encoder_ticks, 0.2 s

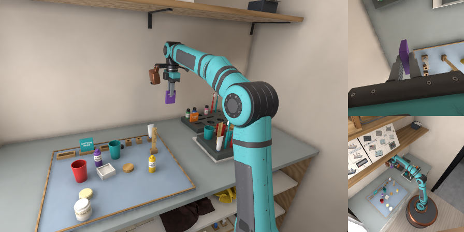R joints 1 15 71 0 94 -92, 802 -13 243, 0 1 -100, -100 -2 0, 14. Camera -88 405 557, 81 -41 -42, -43 -90 5
2061,2214,2857,2053,3116,998,14

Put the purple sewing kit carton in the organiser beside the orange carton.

2121,2234,2811,2048,3144,929,13
